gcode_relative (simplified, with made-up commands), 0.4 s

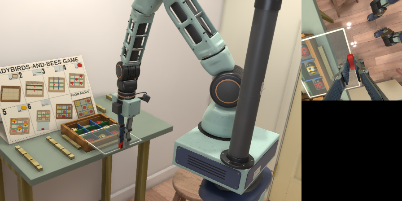R 394 27 61, 0 0 -100, -98 19 0, 14. Camera -354 959 731, 52 -76 -38, -80 -59 8

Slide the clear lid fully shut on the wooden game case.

G91 G1 X50.3 Y-9.3 Z0.3 A0.0 B0.0 C0.0 S0.0
